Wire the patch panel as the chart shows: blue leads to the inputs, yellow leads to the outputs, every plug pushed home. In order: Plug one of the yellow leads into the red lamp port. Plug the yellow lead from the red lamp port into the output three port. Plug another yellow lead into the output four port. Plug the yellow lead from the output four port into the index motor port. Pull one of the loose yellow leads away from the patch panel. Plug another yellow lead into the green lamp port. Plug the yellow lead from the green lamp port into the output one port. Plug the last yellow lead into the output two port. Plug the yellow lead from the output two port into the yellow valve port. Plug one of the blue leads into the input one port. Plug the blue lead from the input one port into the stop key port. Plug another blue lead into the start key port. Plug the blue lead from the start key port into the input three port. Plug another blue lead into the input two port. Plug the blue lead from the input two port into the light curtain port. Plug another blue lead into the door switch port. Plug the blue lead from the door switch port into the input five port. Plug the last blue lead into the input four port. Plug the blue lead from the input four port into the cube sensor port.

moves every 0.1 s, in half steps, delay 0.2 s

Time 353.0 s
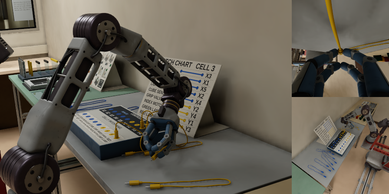C514 R495611536463565433587498450009t518489647i518513646m482506646r482494646e459519529

R491398499532504477500i500493498
R480408515531504479500
R468422536531502479500
R454444557533502479500
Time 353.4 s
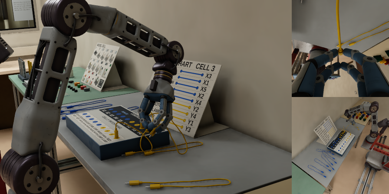C514 R493591536474584452585496447009t518489646i518514646m482506646r482494646e442506514

R445464571533504479500t500505498i500492497m500493497r500507497
R441484578533504479500t500506498i500491497m500492497r500508497
R440494579533504479500t500507497i500490496m500491496r500509496
R438500579535504478500
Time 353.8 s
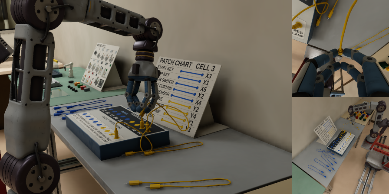C514 R484581548487595473583496445009t518489646i518513646m482506646r482494646e426501503

R438502581535504478500i500490496
R439502583535504478500
R439504583535502478500
R439506583535502478500
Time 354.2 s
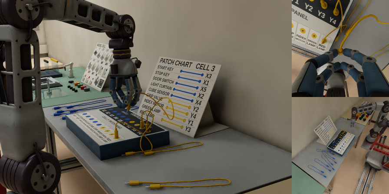C514 R471580566502600496581496442008t518489646i518513646m482506646r482494646e415499495

R439508583535504478500
R440518581535504478500
R445534577535502478500
R457562560535502478500
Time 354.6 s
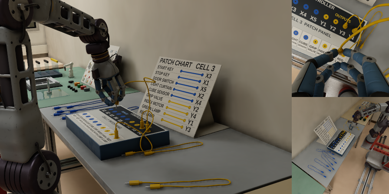C514 R458582585521595522579497438008t518489646i518513646m482506646r482494646e410499487

R468586544534502481500
R478586524525500486500
R487572511515500493500
R494550502
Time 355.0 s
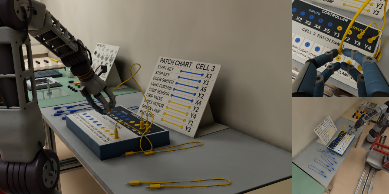C514 R452594595533586540577500437008t518489646i518513646m482506646r482494646e410499487

R499534498
hold
R500506500
hold
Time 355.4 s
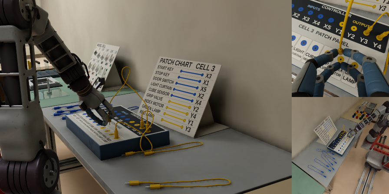C514 R451604596535583543577501436008t518489646i518513646m482506646r482494646e412499492

hold
hold
hold
hold
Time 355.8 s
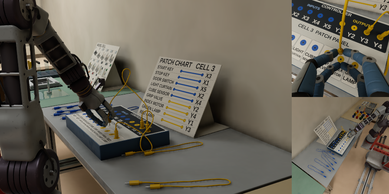C514 R451604596535583543577501436008t518489646i518513646m482506646r482494646e412499492

hold
hold
hold
hold
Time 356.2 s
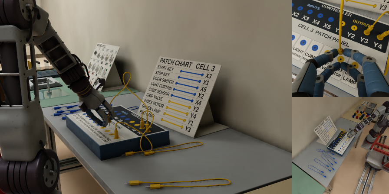C514 R451604596535583543577501436008t518489646i518513646m482506646r482494646e412499492

hold
hold
hold
hold
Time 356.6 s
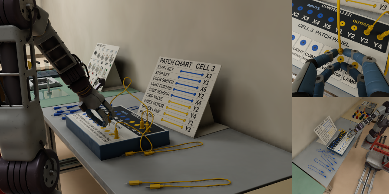C514 R451604596535583543577501436008t518489646i518513646m482506646r482494646e412499492

hold
hold
R496504495498498501500
R492508490496500501500
R490508489494500502500
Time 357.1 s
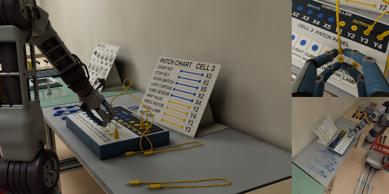C514 R451604596534583543577501437008t518489646i518513646m482506646r482494646e412499492

R491508490494500502500
R494510494
R497512497
R497512499
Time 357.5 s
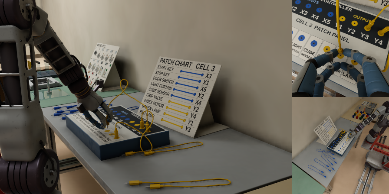C514 R449606594533585540577499437008t518489646i518513646m482506646r482494646e412499492

R500512500
R500512500
R500510500
R500510500
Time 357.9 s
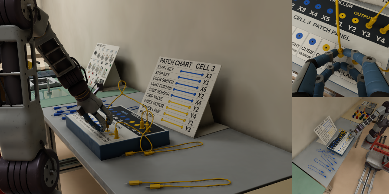C514 R449608594533585540577499437008t518489646i518513646m482506646r482494646e412499493

R500508500
hold
hold
hold
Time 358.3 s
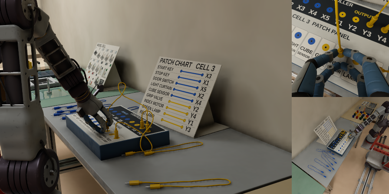C514 R449609593534585540577499437008t518489646i518513646m482506646r482494646e412499494

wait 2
R502502499496500501500t500503499i500495498m500495498r500505498
R502498499495500504500t501500500i500499500m500499500r500501500
R502494499494500506500t500499500i500501500m500501500r500499500
R501490497496500506500
R502484499495500504500t500499500i500501500m500501500r500499500
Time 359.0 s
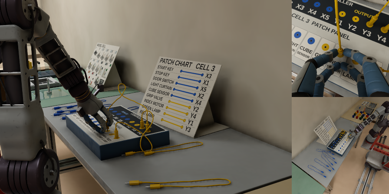C514 R449609593533586539577499437009t518489646i518514646m482506646r482494646e412499494

R502478499495500504500i500501500m500501500r500499500
R500484500t500498500i500502500m500502500r500498500
Rm500503500r500497500
Rt500499500i500501500m500506500r500494500
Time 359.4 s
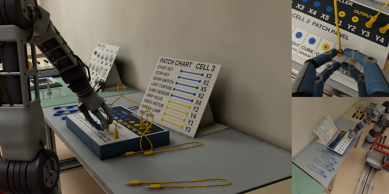C514 R449606593530589535578499437012t518487647i518515646m482508646r482492646e412499494

Ri500499500
Rt500502500m500498500r500502500
R503500501t500505500i500495500
R505498503t500505500
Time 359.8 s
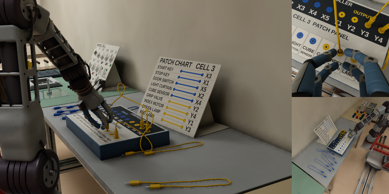C514 R449605593529589535578500437015t518485647i518516646m482513646r482487646e412499493

Rt500505500i500495500m500495500r500505500
R502500499t500505500i500495500
R500502500t500500499i500498500m500495500r500505500
R500502500t500504497i500493497m500495497r500505497
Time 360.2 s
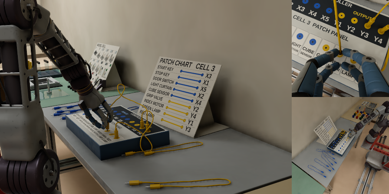C514 R449605593529589535578500437006t518490647i518512647m482509646r482491646e412499493

R500504500t500509496i500487494m500489494r500511494
R497506499t500513494i500482491m500483490r500517490
R497510499r500516492
R497514497m500484492
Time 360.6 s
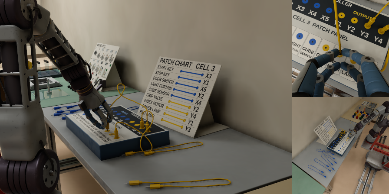C514 R449605593529589535578500437003t518491646i518510646m482506646r482494646e412499494

R497516499m500485492
R497520499
R499522498
R499522498
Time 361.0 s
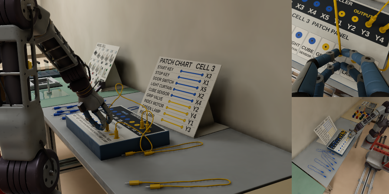C514 R449607593529589536578500437002t519492646i518510646m482505645r482495645e412499494

R499518498
hold
hold
R501516497497500503500
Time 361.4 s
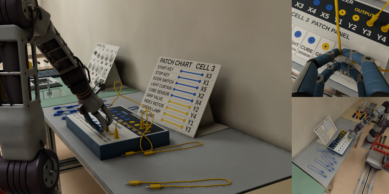C514 R449608593530588536578500437001t519492645i518510645m482505645r482495645e412499495

R501514497t499510496i500485494m500487493r500513493
R501510497t499502498i500494497m500497497r500504497
R499506498t499494501i500504501m500508501r500493501
R500504500t500492501i500507501m500511501r500489501
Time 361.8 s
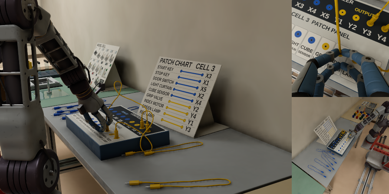C514 R449608593529588537578500437002t519492646i518509645m482506645r482494645e412499494

R500500500t500492501i500508502
Rt500494501i500507502r500494501
R500490500t500498501i500502501
R497482499t500501500
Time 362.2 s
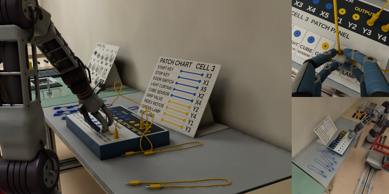C514 R449608593529589535578500437015t519484646i518515646m482515646r482486646e412499495

R495468497501502502500
R493454498501506504500
R496440499501514510500
R501432497500522519500
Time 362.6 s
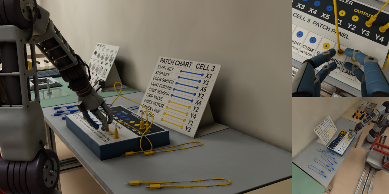C514 R448605592528589535577500437019t519483647i518517647m482517646r482484647e412499492

R514434498500526525500
R532442496500528527500
R549456496500528527500
R561470495500528525500
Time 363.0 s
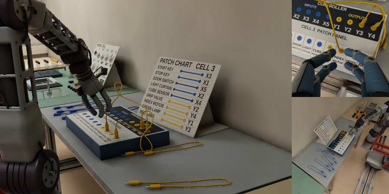C514 R448592592522592532568509427018t519483647i518517647m482517646r482484647e410499487

R568482495500530525500
R570490496502530525500
R571496498502528525500
R573500497500528525500
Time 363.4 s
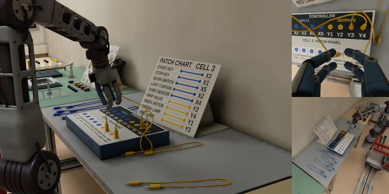C514 R459585591510595529548521415018t519483647i518517647m482517646r482484647e412499491

R572502495500530525500
R572502495500530525500
R572500495502528525500
R573502497502528525500
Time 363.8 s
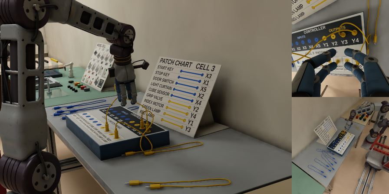C514 R474584590498596529525528407018t519483647i518517647m482517646r482484647e419500500

R573502497501528523500
R573502497500530525500
R573500497500530525500
R575502497500528525500
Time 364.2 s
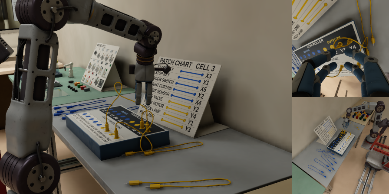C514 R489584590487594531501532405018t519483647i518517647m482517646r482484647e430502507

R574502495502528525500
R574504495502528525500
R574502495502530525500
R577502496500530525500
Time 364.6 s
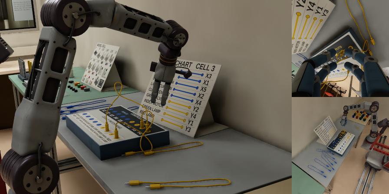C514 R504584589477591535475529408018t519483647i518517647m482517646r482484647e444507513

R576504494502528525500
R574510495502528525500
R570518496502530527500
R564530496502530527500
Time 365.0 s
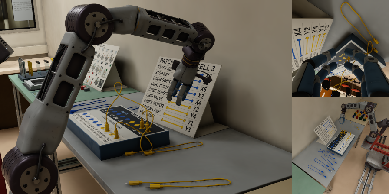C514 R519584588469586541452523415018t519483647i518517647m482517646r482484647e458514516

R556546496502528525500
R543556496502528525500
R531566498500528525500
R521568499500530525500
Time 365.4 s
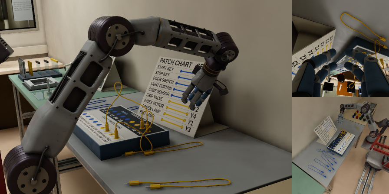C514 R532590588463579549432513427018t519483647i518517647m482517646r482484647e472523518

R513566500501524521500
R506560498502514512500
R500544500
R500522500
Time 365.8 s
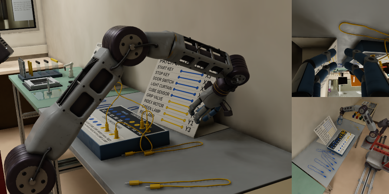C514 R537603588460572557419500442018t519483647i518517647m482517646r482484647e480529518

hold
hold
hold
R499512503
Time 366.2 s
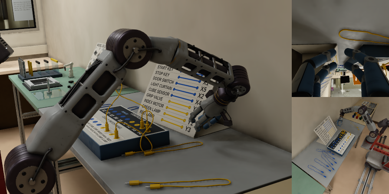C514 R538609588460571558417499444018t519483647i518517647m482517646r482484647e481531518

R497526505
R497540505
R497544505
R499544504
R499536503
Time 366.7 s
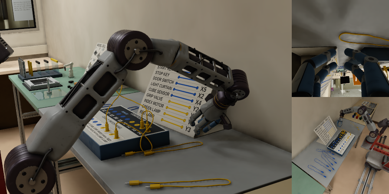C514 R537614588460571558417499444018t519483647i518517647m482517646r482484647e482532519

R501528502
R500516500
R500508500
hold
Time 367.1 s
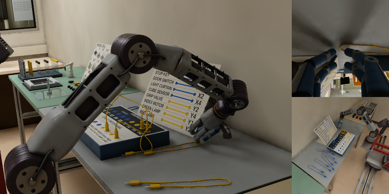C514 R537621589460571558417499444018t519483647i518517647m482517646r482484647e485535520

hold
R500502500t500503500i500496500m500498500r500504500
Rt500505500i500495500m500496500r500505500
R500500500i500494500r500505500
Rt500505500i500494500m500496500r500505500
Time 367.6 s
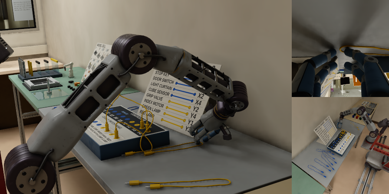C514 R537622589460571558417499444016t518485647i518516647m482516646r482485647e485535520

Rt500505500i500494500m500496500r500505500
Rt500505500i500494500m500496501r500505500
R502502499t500505500i500494499m500496500r500506500
R503502495i500495499m500495500r500504500
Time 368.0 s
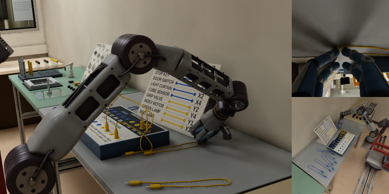C514 R537622589460571558417499444003t518492647i518510647m482511646r482491647e485535520

R505502490t500501500i500498500m500497500r500501500
R507502483t500504498i500493497m500494497r500506497
R513502470t500508496i500487494m500489494r500512494
R520502458t500510495i500485493m500486493r500515493
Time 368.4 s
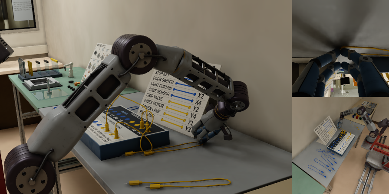C514 R538622588460571558417499444000t518494647i518507647m482508647r482494647e485535520

R525500448
R526500443
R528500436
R531500433t500507498i500490496m500491497r500509496
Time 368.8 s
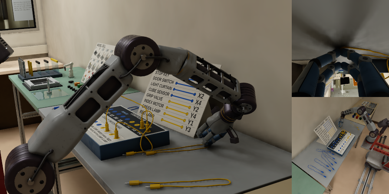C514 R542622579460571558417499444000t518495646i518506646m482507646r482496646e487535516

R532500431t500504498i500493497m500494498r500506497
R532502431
R532502431i500493497
R532500431
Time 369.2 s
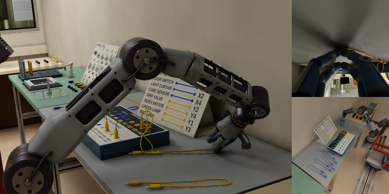C514 R548622565460571558417499444000t518495647i518506647m482507646r482495647e490537509

R529500434t500506498i500492497m500492497r500508497
R528500438t500505498i500493497m500494497r500507497
R527502443
R526500445
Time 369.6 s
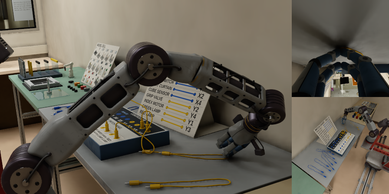C514 R555622551460571558417499444000t518495647i518506647m482507646r482495647e494540502

R522500451
R518502458i500492497m500493498
R516500465i500493497m500494498
R512500473
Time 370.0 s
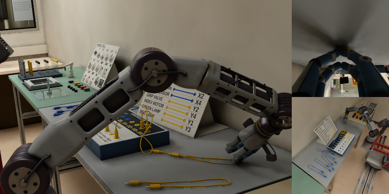C514 R560622540460571558417499444000t518495646i518506647m482507646r482495647e497543497

R508500480i500492497m500493497
R505502490i500493497
hold
R502500499
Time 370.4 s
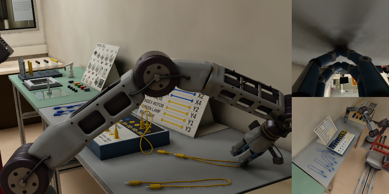C514 R562622535460571558417499444000t518495647i518506647m482507646r482495647e499545494

Rt500506498i500492497m500492497r500508497
Rt500505498i500493497m500494497r500507497
hold
R500498500
R500478500t500501499i500497498m500497499r500502498
R498452501501498502500t500494499i500505499m500504500r500494499
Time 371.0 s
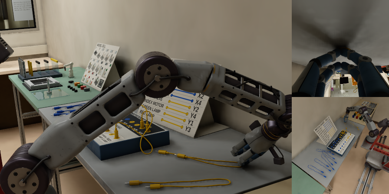C514 R562622535460571558417499444000t518495647i518506647m482508646r482495647e499545494

R489426506503492503500t500489500i500510500m500509500r500489500
R477416514504486505500r500489500
R454424526504482507500
R432444537506480506500i500503500
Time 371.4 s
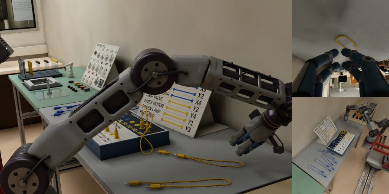C514 R561611535457570557419499441010t518486647i518512646m482513646r482488646e497543494

R416468544506482506500
R410482546506482506500
R409494549504482507500
R409498549504480507500
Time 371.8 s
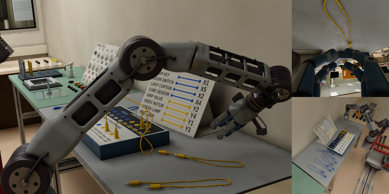C514 R544600544446565553429498430018t518483647i518517647m482516646r482483646e488532499

R409500549504480507500
R409500549506482506500
R409500549506482504500
R409504549504482505500
